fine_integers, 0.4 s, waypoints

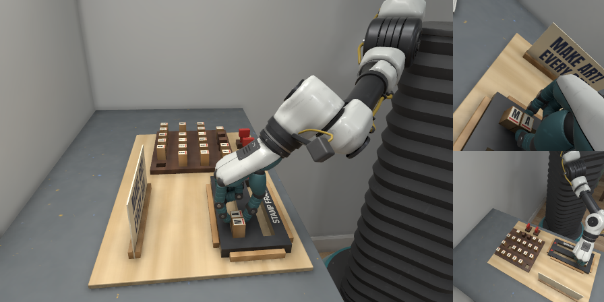R 614 -258 48, 2 -2 -100, 70 -71 2, 7, tips 15 32 124, 16 62 125, 7 45 63, -10 43 56, -22 41 51. Base. Camera 968 -14 387, -71 -54 -45, -62 79 3
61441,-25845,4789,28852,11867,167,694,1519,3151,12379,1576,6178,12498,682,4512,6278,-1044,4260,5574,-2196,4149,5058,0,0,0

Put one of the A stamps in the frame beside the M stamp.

61507,-25760,4803,28848,11864,186,0,1610,4119,12117,1730,5232,12222,679,4451,6281,-973,4212,5622,-2124,4067,5115,1,4,5
